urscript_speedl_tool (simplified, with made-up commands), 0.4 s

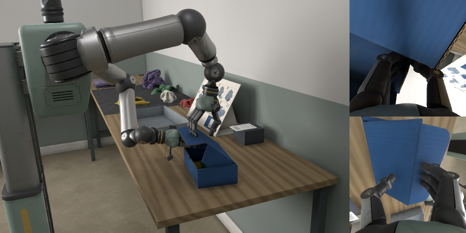R 89 424 1193, -21 97 -8, -91 -23 -34, 56, tips 0 -37 145, 23 36 146, 0 36 147, -23 36 147. L 75 502 1297, 97 21 12, -18 35 92, 0, tips 0 12 144, 23 1 144, 0 -4 145, -23 -8 146. Base. Camera 1425, -1 29 96, 100 5 0

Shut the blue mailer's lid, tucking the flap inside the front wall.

right: speedl(in_tool([-0.018, 0.023, 0.006, 0.01, -0.06, 0.28]), a=5)
right: rq_move(145)
right: set_thumb([0.000, 0.000, 0.000])
right: set_index([0.000, -0.002, 0.000])
right: set_middle([0.000, -0.002, 0.001])
right: set_ring([0.000, -0.002, 0.001])
left: speedl(in_tool([0.000, 0.000, 0.000, 0.00, 0.00, 0.00]), a=5)
left: rq_move(255)
left: set_thumb([0.000, 0.042, 0.018])
left: set_index([0.000, -0.021, 0.010])
left: set_middle([0.000, -0.031, 0.016])
left: set_ring([0.000, -0.035, 0.016])
set_base([0.000, 0.000, 0.000])
